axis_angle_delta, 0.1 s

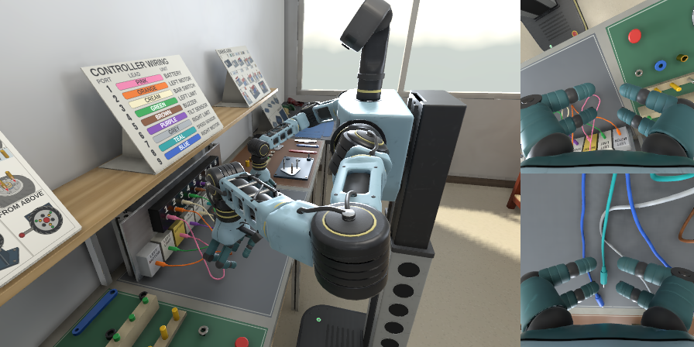R 424 -202 36, 0 0 -100, 100 4 0, 22, tips 19 -19 108, 19 19 108, -19 19 108, -19 -19 108. L 329 329 172, 0 0 -100, 39 92 0, 26, tips 19 21 109, 19 -21 109, -19 -21 109, -19 21 109. Base. Camera 104 810 660, 27 -86 -44, -96 -28 -4

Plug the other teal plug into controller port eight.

right position: -0.7 -0.1 -2.7; rotation: -0.01 0.01 1.00 4.5; gripper: 1.2; thumb: 0.0 0.6 -0.3; index: 0.0 -0.8 -0.4; middle: 0.0 -0.8 -0.4; ring: 0.0 0.8 -0.4
left position: 0.0 0.0 0.0; rotation: -0.04 1.00 0.04 0.1; gripper: 2.7; thumb: 0.0 0.0 0.0; index: 0.0 0.0 -0.1; middle: 0.0 0.0 0.0; ring: 0.0 0.0 0.0
base: 0.0 0.0 0.0
